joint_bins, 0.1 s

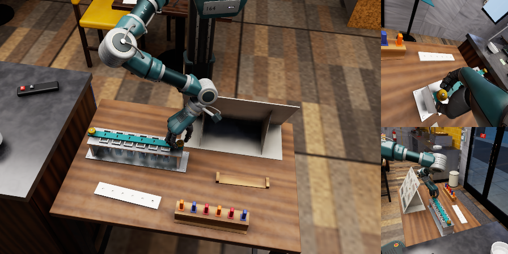R joints 76 38 -118 110 -132 95 -24, 435 -184 125, 0 0 -100, 33 -94 0, 31, tips 15 23 124, 24 70 125, 6 70 125, -10 40 66, -21 39 59. Torso joints 881. Base. Camera 1197 -329 1099, -64 15 -75, 19 98 4

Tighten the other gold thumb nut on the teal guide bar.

128 128 128 128 128 128 128 60 128 130 128 128 126 128 128 126 128 128 128 128 128 128 128 128 128 128 128
